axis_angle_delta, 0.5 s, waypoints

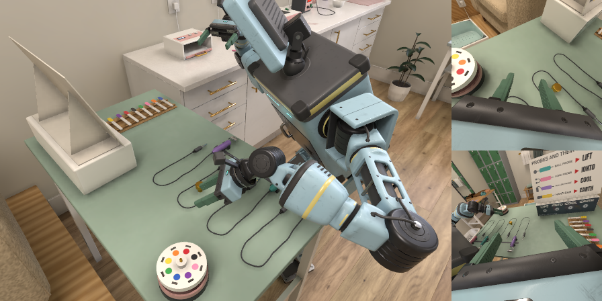R 303 -303 299, 73 62 -29, 64 -77 -5, 110. L 530 228 101, 67 -37 -64, -49 -87 -1, 52. Base. Camera 667 742 685, -28 -72 -63, -93 37 0

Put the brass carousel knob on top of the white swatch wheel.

right position: 0.0 0.0 0.0
left position: -3.6 -8.3 -2.8; rotation: 0.02 0.05 -1.00 20.5; gripper: 5.3
base: 0.0 0.0 0.0
